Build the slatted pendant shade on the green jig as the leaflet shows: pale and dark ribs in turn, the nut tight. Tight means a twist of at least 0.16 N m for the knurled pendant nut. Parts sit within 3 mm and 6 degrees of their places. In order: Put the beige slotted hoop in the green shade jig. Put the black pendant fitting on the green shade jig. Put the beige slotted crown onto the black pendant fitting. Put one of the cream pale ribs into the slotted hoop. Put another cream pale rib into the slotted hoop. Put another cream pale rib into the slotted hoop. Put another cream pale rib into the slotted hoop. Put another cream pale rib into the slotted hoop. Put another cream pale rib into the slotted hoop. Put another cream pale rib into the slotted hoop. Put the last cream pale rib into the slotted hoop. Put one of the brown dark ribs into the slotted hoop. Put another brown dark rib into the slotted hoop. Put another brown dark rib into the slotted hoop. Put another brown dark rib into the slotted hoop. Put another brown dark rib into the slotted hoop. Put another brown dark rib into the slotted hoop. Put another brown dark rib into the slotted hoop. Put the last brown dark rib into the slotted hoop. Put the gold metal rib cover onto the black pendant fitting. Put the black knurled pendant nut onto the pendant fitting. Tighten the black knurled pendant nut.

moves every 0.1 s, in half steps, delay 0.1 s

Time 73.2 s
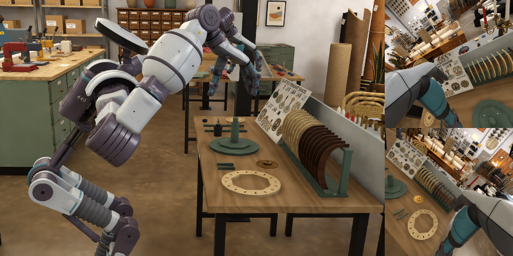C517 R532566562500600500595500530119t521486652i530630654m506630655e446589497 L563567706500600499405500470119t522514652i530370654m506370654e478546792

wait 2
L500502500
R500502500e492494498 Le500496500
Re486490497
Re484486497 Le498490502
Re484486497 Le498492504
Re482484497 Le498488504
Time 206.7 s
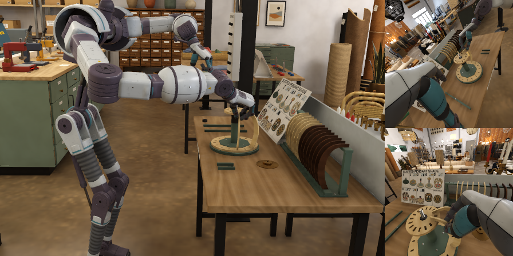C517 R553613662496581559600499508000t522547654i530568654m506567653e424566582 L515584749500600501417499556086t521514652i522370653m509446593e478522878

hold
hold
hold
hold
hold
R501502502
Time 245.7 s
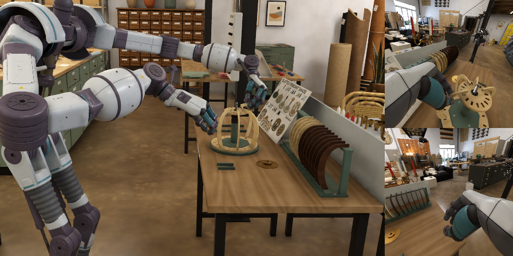C517 R513599565544582536570494429014t521541653i534575655m509575655e395571477 L570610703457580458430500571000t521453654i529433654m507433653e469549763

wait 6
L499498498499500498500
hold
hold
L500502500498500501500
hold
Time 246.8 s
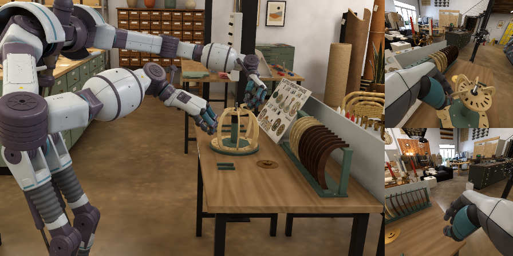C517 R513599565544582536570494429014t521541653i534575655m509575655e395571477 L570610702458580458430500571000t521453654i529433654m507433653e468549763

hold
L500498500
hold
hold
hold
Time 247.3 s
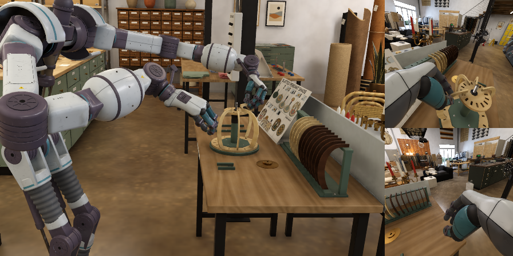C517 R513599565544582536570494429014t521541653i534575655m509575655e395571477 L570610702457580457430500571000t521453654i529433654m507433653e468549763

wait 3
L498500501
hold
hold
L500502500
L500504500
hold
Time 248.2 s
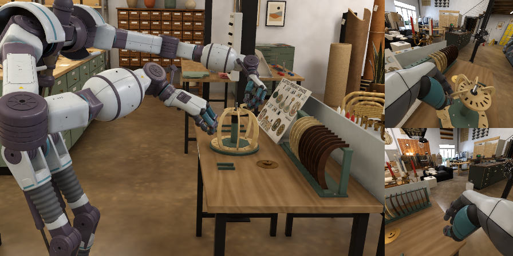C517 R513599565544582536570494429014t521541653i534575655m509575655e395571477 L570610703457580457430500571000t521453654i529433654m507433653e468549764

L500502500
L500502500
L500504500
hold
hold
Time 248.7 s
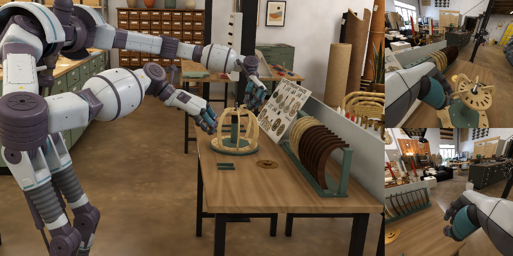C517 R513599565544582536570494429014t521541653i534575655m509575655e395571477 L570611703457580457430500571000t521453654i529433654m507433653e468550763

hold
hold
L499502498
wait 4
L500506500
L500510500
L500510500
hold
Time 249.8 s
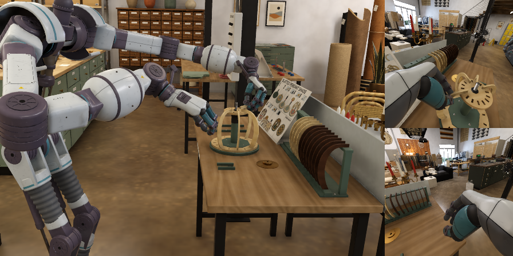C517 R513599565544582536570494429014t521541653i534575655m509575655e395571477 L570613703457580457430500571000t521453654i529433654m507433653e468550763

L499502498
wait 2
L498502501t500493498i500504498m500503498
Lt499500500i500501500m500501500
L498500501t500501500i500499500m500499500
L498500501
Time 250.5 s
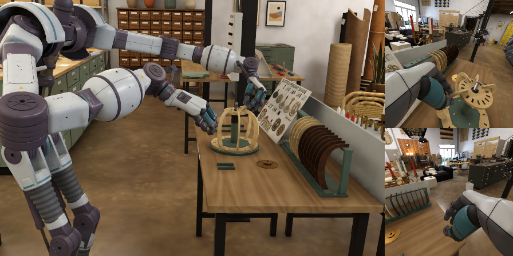C517 R513599565544582536570494429014t521541653i534575655m509575655e395571477 L570613703457580457430500571002t521455654i529432654m507433653e468550763

Lt500500499i500499500m500499500
Lt500501500i500499500m500498500
Lt500505500i499495500m500494500
Lt500506500i501493500m501493501
Lt500503499i503495500
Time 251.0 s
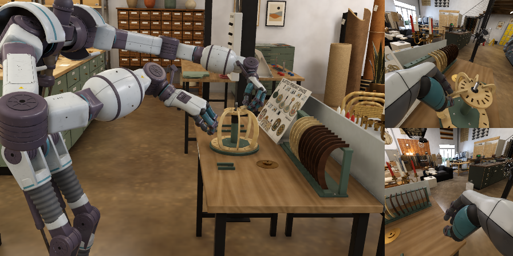C517 R513599565544582536570494429014t521541653i534575655m509575655e395571477 L570613703457580457430500571012t521459654i529427654m507427653e468550763

L501498502m502498501
L505488506t500499500i503500501
L510476511m501500501e507484496
L516458514
L517448516
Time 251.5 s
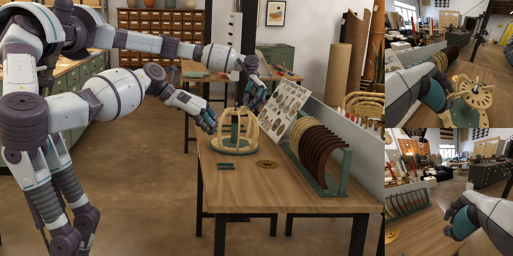C517 R513599565544582536570494429014t521541653i534575655m509575655e395571477 L572608705457580457430501571015t521460654i533425655m509425655e469548763

L509446509
L502458504
L498476501
L500492500
hold
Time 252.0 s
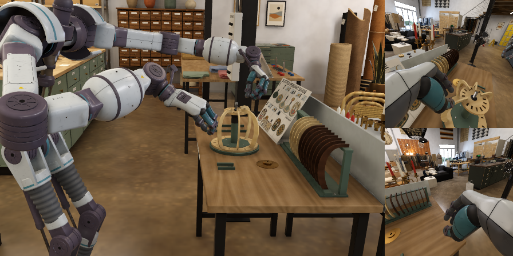C517 R512599565544582536570494429014t521541653i534575655m509575655e395571477 L572599706457580457429500571014t521460654i534425655m509425655e469545763

hold
hold
B501497498
B502493495
B502488493
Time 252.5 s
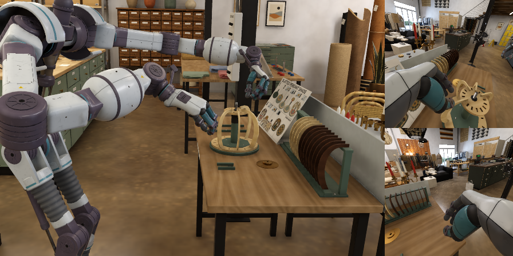C517 R512599564544582536569494428014t521541653i534575655m509575655e395571477 L573599705457579457430501571014t521460654i534425655m509425655e470545762

B503483490
B504478487
B505474484
B506471483
B507469481
